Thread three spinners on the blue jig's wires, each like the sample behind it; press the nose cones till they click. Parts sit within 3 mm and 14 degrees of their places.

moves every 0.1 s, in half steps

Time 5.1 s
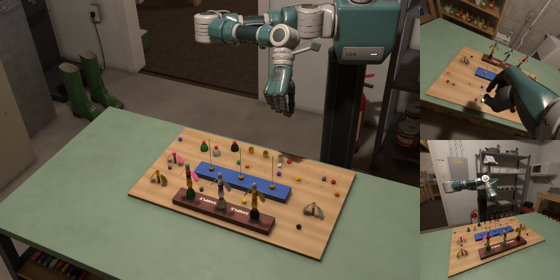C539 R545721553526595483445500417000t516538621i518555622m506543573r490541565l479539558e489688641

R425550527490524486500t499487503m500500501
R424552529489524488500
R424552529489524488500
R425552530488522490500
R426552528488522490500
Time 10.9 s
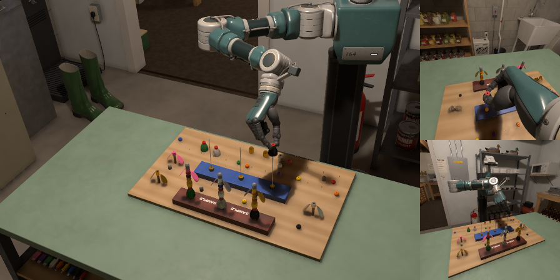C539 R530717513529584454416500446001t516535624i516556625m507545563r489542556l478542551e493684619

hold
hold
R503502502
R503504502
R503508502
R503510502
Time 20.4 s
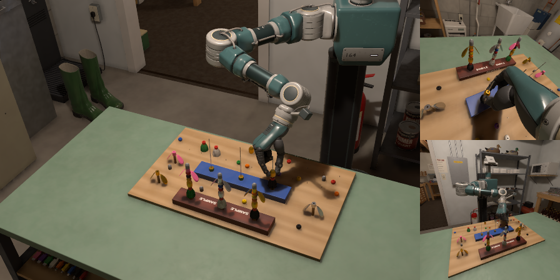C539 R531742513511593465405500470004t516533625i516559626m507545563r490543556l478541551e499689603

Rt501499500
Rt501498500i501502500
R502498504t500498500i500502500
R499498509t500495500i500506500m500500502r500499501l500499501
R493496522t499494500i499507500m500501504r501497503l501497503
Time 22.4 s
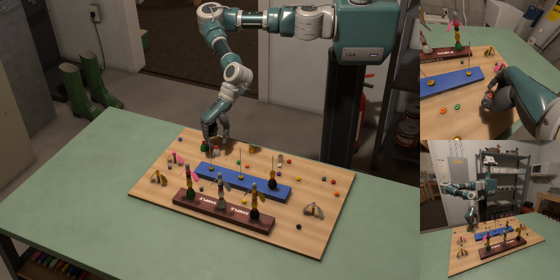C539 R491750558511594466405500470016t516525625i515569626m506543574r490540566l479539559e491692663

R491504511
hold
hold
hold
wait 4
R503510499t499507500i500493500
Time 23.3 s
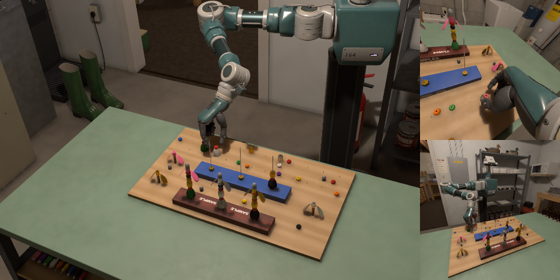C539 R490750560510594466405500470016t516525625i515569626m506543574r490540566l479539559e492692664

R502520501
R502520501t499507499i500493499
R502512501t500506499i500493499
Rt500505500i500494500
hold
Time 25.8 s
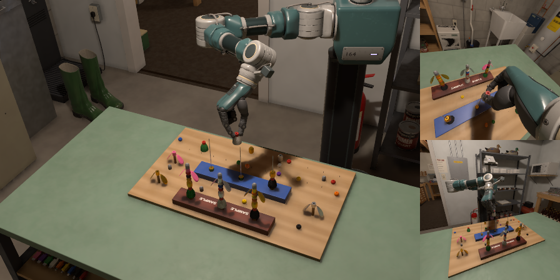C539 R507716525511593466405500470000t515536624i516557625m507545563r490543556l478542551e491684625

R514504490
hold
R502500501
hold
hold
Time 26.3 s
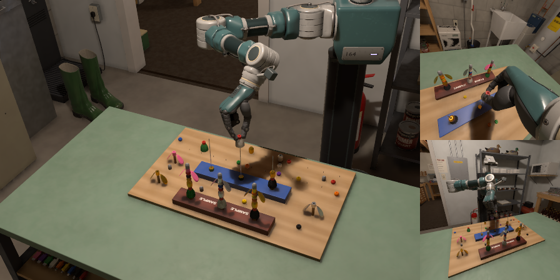C539 R508717524511593466405500470000t516536624i516557625m507545563r490543556l478542551e492684623

hold
R503502502
R503506502
R503508502
R503510502
R503514502
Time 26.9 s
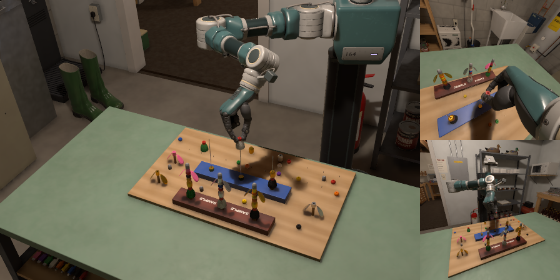C539 R509719524511593466405500470000t516536624i516557625m507545563r490543556l478542551e491685623

R503520502
R503530502
R503540502
R502550501
R502556501
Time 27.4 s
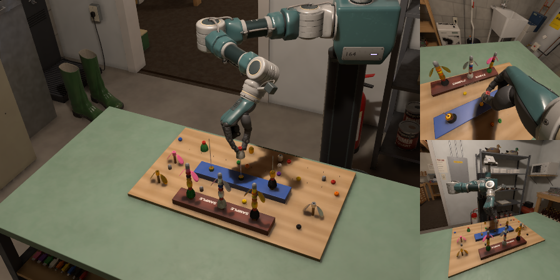C539 R509729524511593466405500470000t516536624i516557625m507545563r490543556l478542551e491687623

R502560501
R501562503
R501558503
R503550502
R502538501
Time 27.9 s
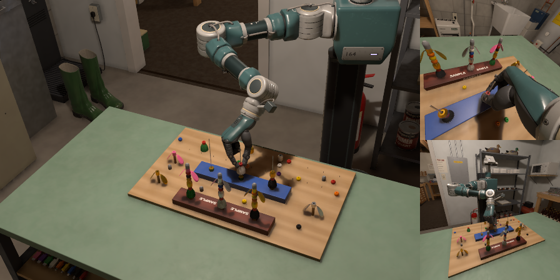C539 R509743524511593466405500470000t516536624i516557625m507545563r490543556l478542551e491691623

R502528501
hold
R503504502
hold
hold
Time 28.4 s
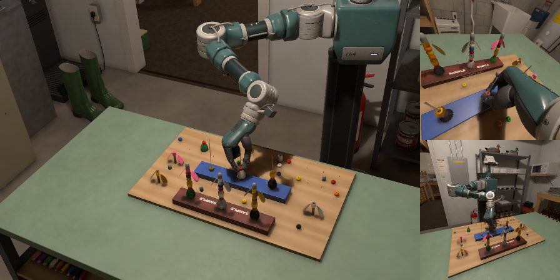C539 R509746524511593466405500470000t516536624i516556625m507545563r490543556l478542551e491692623

hold
R502498501t501510497i502490497
R502500501t500503499i500497499e499492497
R502502501t500499500i500501500
Rt500499500
R502500504t500498500i500502500
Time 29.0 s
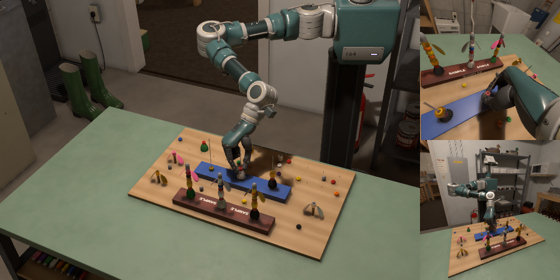C539 R508747524511593466405500470003t515534624i516558625m507545563r490543556l478542551e491691623

R499498509t500498500i499502500
R494496520t500494500i499507500m500500502r500499501l500499501
R484496535t500493500i499508500r500499502l501498503
R473498552497500501500i500507500m500499507r500498506l501498505
R463502564496500499500i500504500m500497506r500499504
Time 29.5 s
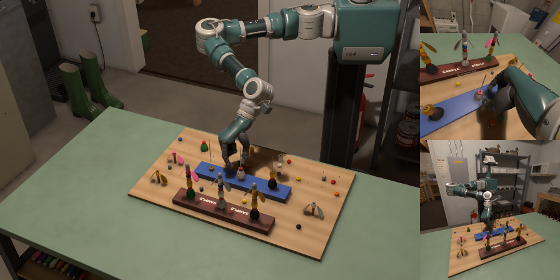C539 R505746530511593465405500470013t515527624i515566625m507545566r490541558l479540554e490691630

R453504575494500498500m500499506
R448506583494500498500m499500505r500498503l500500502
R446506586494500498500r500498503
R444508585494500498500m500500502r500499503l500500502
R446508579494500498500m500500501r500500502l500500502
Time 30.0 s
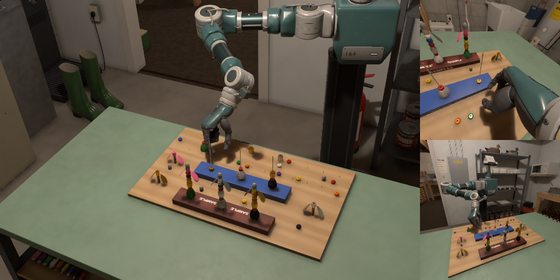C539 R492748550512591460405500470015t515526624i515568625m506543573r490539564l478539557e490691657

R448508576494500498500
R454506566494500498500r500501501e521498581
R464504555r500501501l501500501e520502564
R475504538
R484504525
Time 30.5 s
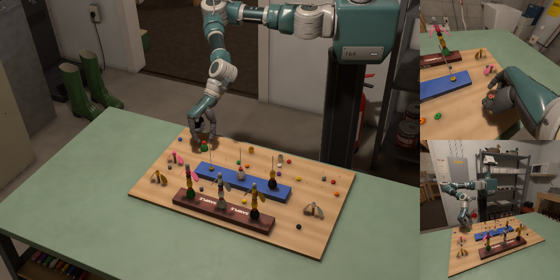C539 R481750565513589457405500470015t515526624i515568625m506543574r490540566l479539560e495690675

R492504512
R498502506500500500500
hold
hold
R503510499t500502500i500498500
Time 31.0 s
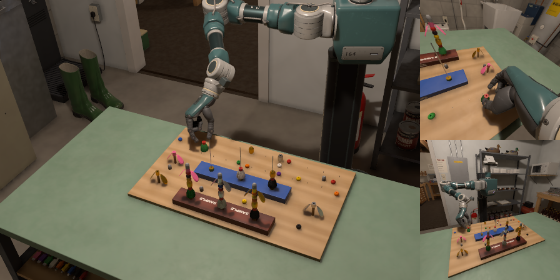C539 R480750567513589457405500470015t515526624i515568625m506543574r490540566l479539560e496690677

R503520499t500504500i500496500
R503520499i500496500
R503510499t500503500i500496500
R502504501t500503500i500496500
Rt500503500i500495500
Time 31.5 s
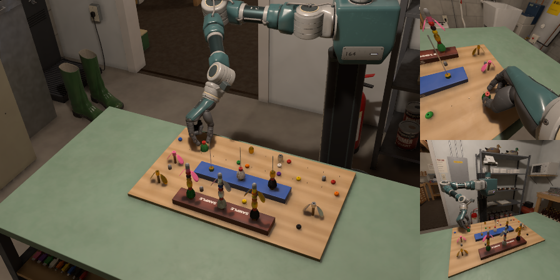C539 R480754567514589457405500470008t515530624i516564625m506543574r490540566l479539560e496690676

Rt500503500i500495500
Rt500503500i501495500
Rt500503500i501495500
R503496499t500503500i501495500
R503486499t500502500i500497499
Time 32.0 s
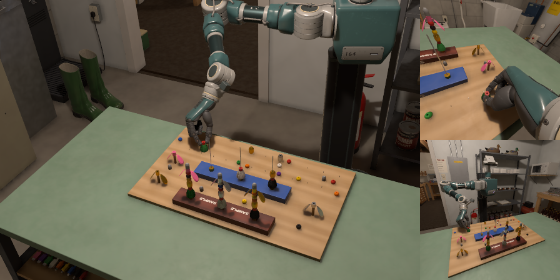C539 R480754567513589457405500470002t515533624i516557626m506543574r490540566l479539560e496690676

R503472495t500507498i501492497m500500498r500500498l500500498
R507458483t501513496i502488495m500500497r500500497
R512446467t501514495i502488495m500500497l501500497
R514430454t501515495i502487495m500500497r500500497
R516416446m500500497r500500497l501500497
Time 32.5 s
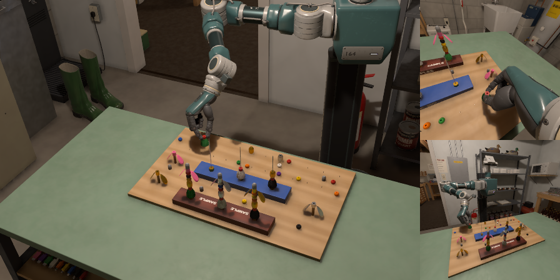C539 R481743561513589457405500470000t515535624i516556625m506543571r490540563l479539557e494690672

R518410440m500500497
R518410436m500500497r500500497l500500498
R516414439m500500497l500500498
R516420446m500500497r500501497l500500498
R514438447
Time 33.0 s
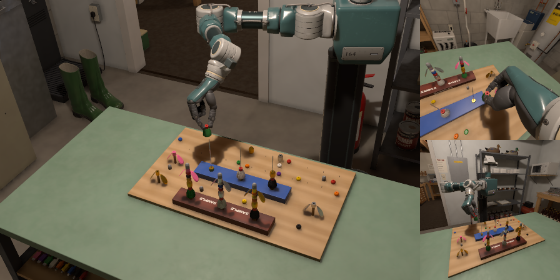C539 R485721546513589457405500470000t515535624i516556625m506544566r491540558l479539553e490690656

R512458446m500501497l500501498
R508482455
R506498468r499501499
R503504485
Rr499501499l500501500
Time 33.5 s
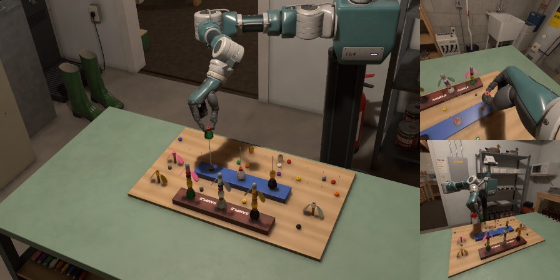C539 R486717535513589457405500470000t515535624i516556625m506545563r490541557l479540551e489689645

hold
hold
Rt502514495r500502499
hold
R503500502
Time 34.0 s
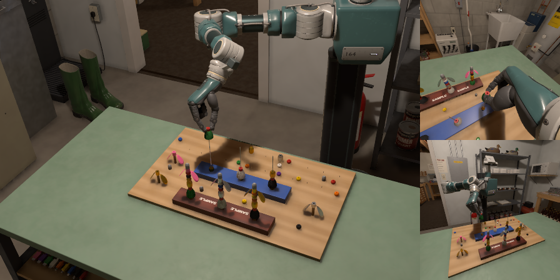C539 R486717535513589457405500470000t515535624i516556625m506545563r490543556l478541551e489689645

R502504504
R502508504
R503510502
R503514502
R502518501
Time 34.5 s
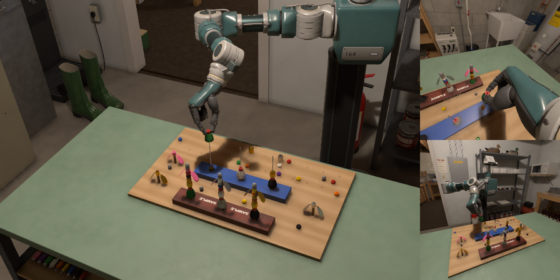C539 R486720536513589457405500470000t515535624i516556625m506545563r490543556l478541551e489690646

R502528501
R502538501
R503550502
R503556502
R502562501
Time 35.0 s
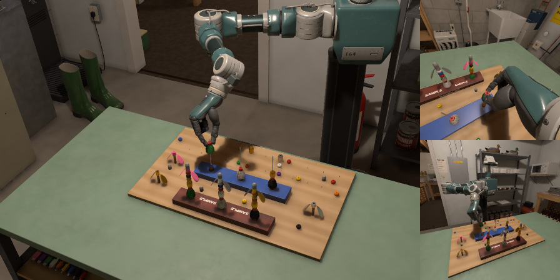C539 R486732535513589457405500470000t516535624i516556625m506545563r490543556l478541551e489690647

R502562501
R502558501
R502550501
R502538501
R502526501
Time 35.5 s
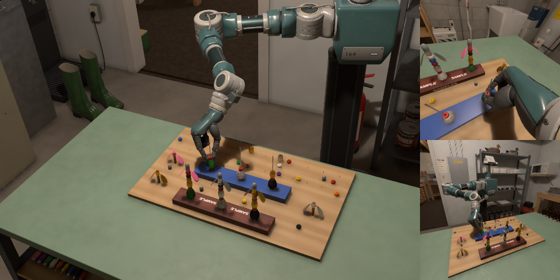C539 R486744535513589457405500470000t515535624i516556625m506545563r490543556l478541551e489692646

R502514501
hold
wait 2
R502500501t501507498i501493498
R502502501t500501500i500499500
Rt500499500i500501500
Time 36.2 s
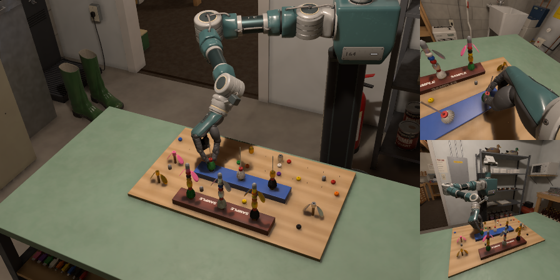C539 R486746535513589457405500470001t515534624i516556626m506545563r490543556l478541551e489692646

Rt500499500i500502500
R502498504t500498500i500502500
R502498508t500498500i499503500
R503496524t500492500i499510500m500500502r500498504l500499502
R509494537500502500500t500491500i499511500m500499507r500499503l501498505
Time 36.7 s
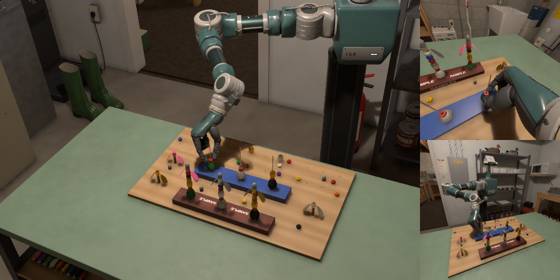C539 R486746537513589457405500470008t515530624i516561626m506545563r490543557l478541552e489692647

R529498548t500494500m500500505r500498507
R549504549t500497500i500504500m500500503r500499504l500499502
R572510550m500499504r500500503l500500502
R586512552r500500502l501499502
R591514550500498500500m500499504r500500502l501499502
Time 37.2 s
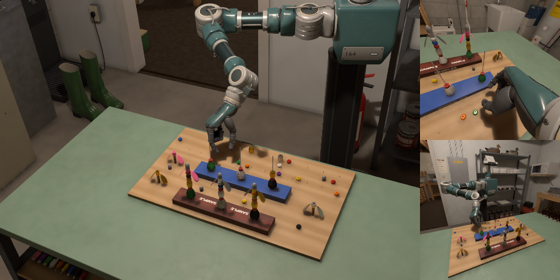C539 R499748549513589457404500471018t515524624i515570626m506543571r490541563l479539557e490690655

R588514548r500500502l500500502
R576516541m500501502r500500502
R563516535
R546516525r500499501
R530514517l501500501
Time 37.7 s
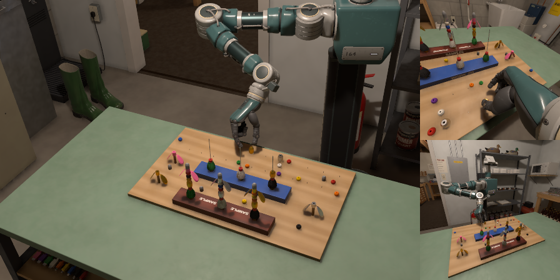C539 R516752559513589457405500470018t515523624i515570626m506543574r490541566l478539559e490690655

R514510507
hold
hold
hold
R503514502t500502500i500497500
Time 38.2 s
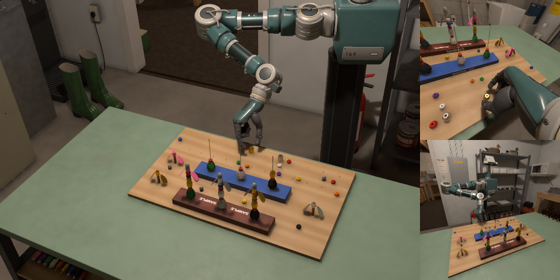C539 R518753560513589457405500470018t515523624i515570626m506543574r490540566l479539560e490691654

R502528504t500505500i500494500
R502528504
R502516501t500504500i500494500
R502508501t500504500i500494500
Rt500504500i500494500
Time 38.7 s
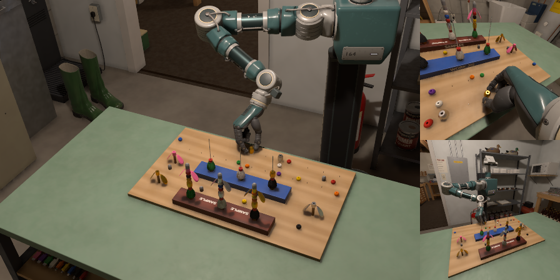C539 R518759560514589457405500470007t515530624i516561626m506544574r490540566l479539560e489691652

Rt500504500i501494500
Rt500504500i501494500
Rt500503499i501495498
R502496501t501508497i501491496m500500498r500500498l500501498
R502488501t501514495i502487494m500500497r500500497l500500497
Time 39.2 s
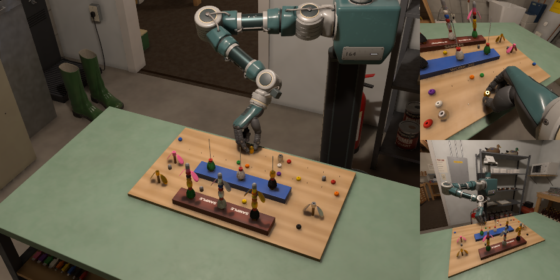C539 R518758560514589457405500470005t515531624i516558625m506544574r490540566l479539559e489691652

R500476500t501515495i502487495m500500497r500500497l501500497
R491466492m500500497r500500497l501500497
R478458483t502514496m500500497r500500497
R464446474m500500497r500500497l500500498
R454436468m500500497r500500497l500500498
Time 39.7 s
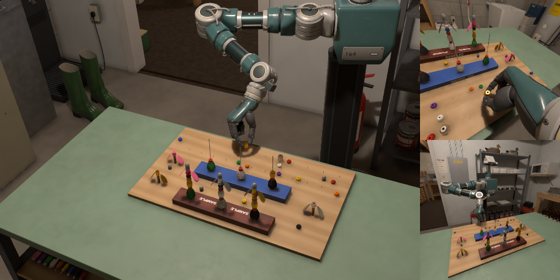C539 R512748556513589457405500470004t515532624i516557625m507544569r490540560l479539555e490690655

R448430463
R444428461m500500497r500501497l500501498
R443426460
R444428458m500500497l500501498
R444430461
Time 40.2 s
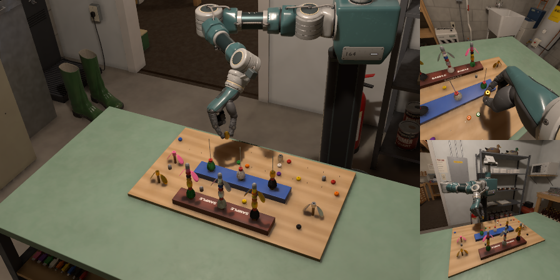C539 R499732546514589457405500470004t515532624i516557625m507544565r490541557l479540552e490689654

R448434463m500501498r499501499l500501499
R454448465
R462464463
R472482470m500500499r500502499
R483492479
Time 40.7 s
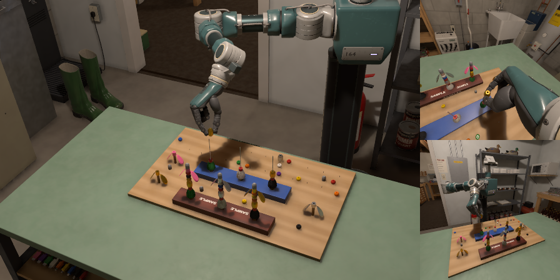C539 R487721537514589457405500470004t515532624i516557625m507545563r490542556l478541551e489690647

R492496490
hold
hold
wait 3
R502500504
hold
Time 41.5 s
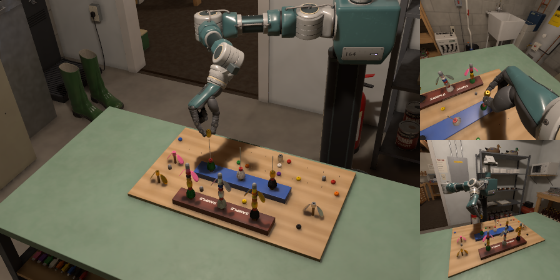C539 R486721535513589457405500470004t515532624i516557625m507545563r490543556l478541551e489690646

hold
hold
R503502502
R502506501
R502508501
R502510501
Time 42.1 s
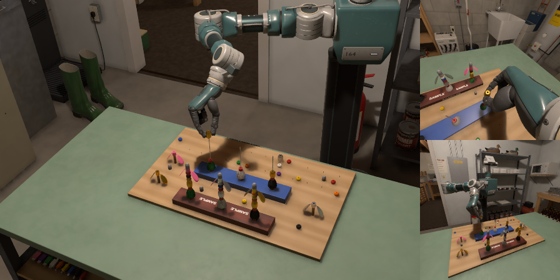C539 R486722536513589457405500470004t515532624i516557625m507545563r490543556l478541551e489690646

R503514502
R503518502
R503524502
R502534501
R502544501
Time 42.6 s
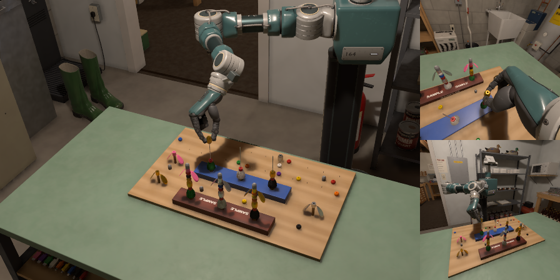C539 R486728536513589457405500470004t515532624i516557625m507545563r490543556l478541551e489691647

R502550501
R503550502
R503544502
R503536502
R502526501
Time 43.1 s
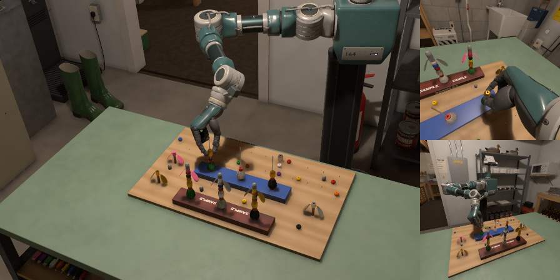C539 R486740536513589457405500470004t515532624i516557625m507545563r490543556l478541551e489692647

hold
R502502501
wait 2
R503500502t501507498i501494498
R503502502t499500500i500499500
Rt500499500i500501500
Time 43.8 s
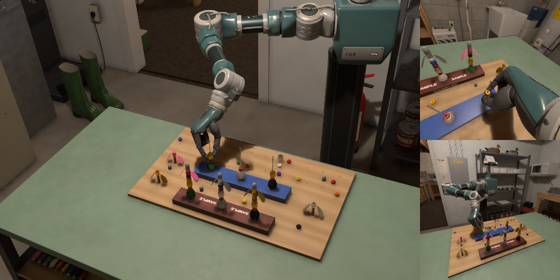C539 R486742536513589457405500470005t515532624i516558625m507545563r490543556l478541551e489692646

R501500503t500498500i500501500
Rt501498500i500502500
R501498510t501498500i500503500
R502494523t500493500i499510500m500499504r500498504l500500502
R506494538r500499503l500499503
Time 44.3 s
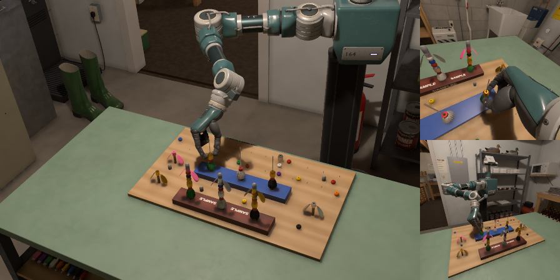C539 R486742537513589457405500470011t515527624i516563625m507545563r490543557l478541552e489691648

R519500544t499496500i499507500m500499508r500498507l501498506
R540508541500498500500t500499500i500503500m500500505r500500504
R565512528500496500500m499500504r500500504l500500503
R584512517500492500500m499500502r500500502l500500502
R599514510500490500500m500500502r500500502l500500502
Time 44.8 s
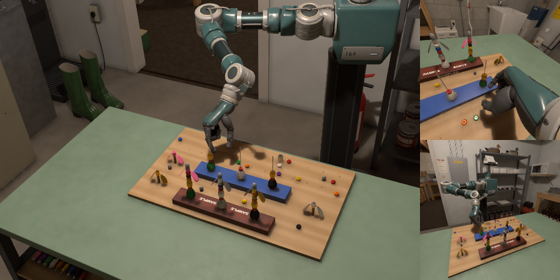C539 R497744546514589457405500468019t515523624i515570626m506544571r490541564l478540558e490690653

R604516509500488500500m500500502
R607516508500488500500m500500502r500499501
R606516510501490498500m500500502r500499501
R604516509501490498500
R600516508500490500500
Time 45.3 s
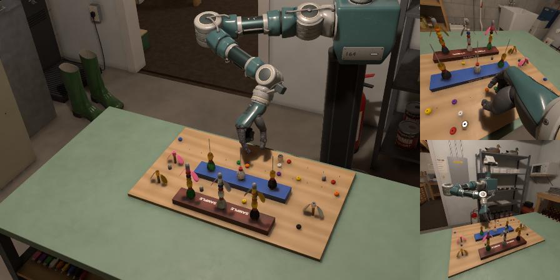C539 R524748548519589458409500459019t515523624i515571626m506543574r490540565l478539559e489694644

R588516508500490500500
R572516507500492500500
R550516504
R533514505500496500500e504508479
R517508504e500496493
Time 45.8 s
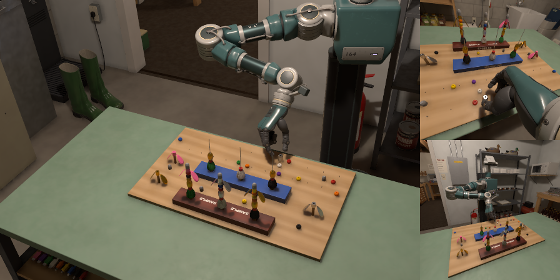C539 R540753549521589460411500454019t515523624i515571626m506543574r490540566l478539559e490700634

Re499494502
hold
hold
hold
hold
R503516499t500504500i500495500
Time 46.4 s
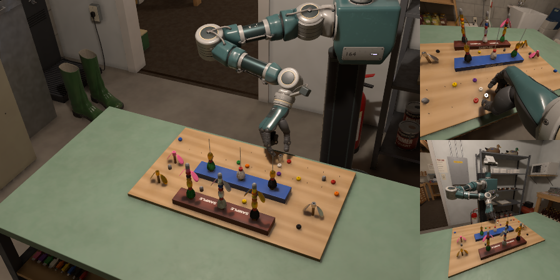C539 R540753549521589460412500453019t515523624i515571626m506543574r490540566l478539559e490699633

R504530498
R503530499t500504500i500494500
R503518499t500504500i500494500
Ri500494500
Rt500503500i500494500
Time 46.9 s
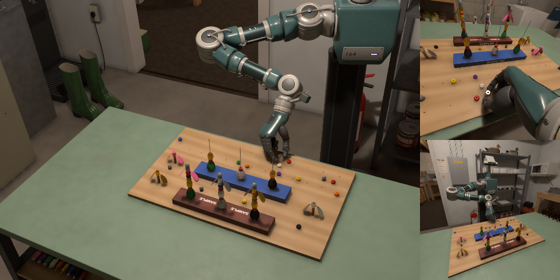C539 R540759548521589460412500453009t515529624i515562626m506543574r490540566l478539559e490701632

Rt500504500i501494500
Ri501494500
Rt500501500i500496499
Rt501507498i501492497m500500499r500500499l501500499
R502488501t501512496i502487495m500500497r500500497l501500497
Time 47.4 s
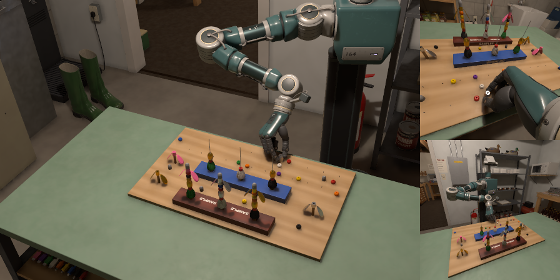C539 R540758548521589460412500453005t515530625i516557626m506543574r490540565l478539559e490701632

R500476500t501514495i502486494
R490464493t502515496i503485495m500500497r500500497
R478458483m500500497r500500497l501500498
R464446471t502515496m500500497l501501498
R454436468500502500500m500500497r500500497l500500498
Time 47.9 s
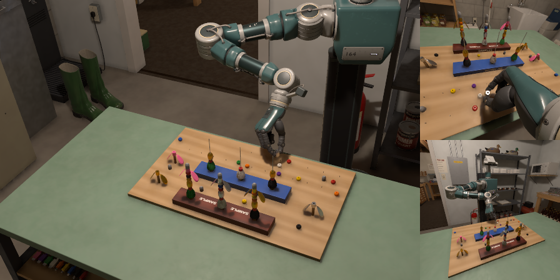C539 R536750545521589460412500453003t515532624i517557626m506544569r490540561l479540555e490698634

R449428464i501485494m500500497l500500498
R447426460t503514496m500500497r500501497l500500498
R444426458
R444426458m500500497l500501498
R444428461
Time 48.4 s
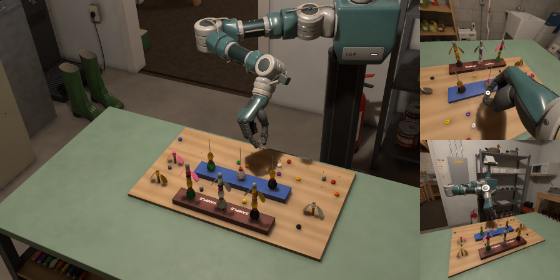C539 R521732535521589460411500454004t515531624i516556626m506544565r490541557l479540552e489694636

R449432461i502486495m500501498r499501499l500501499
R454448465
R460466466
R470486473r500501499
R479496481
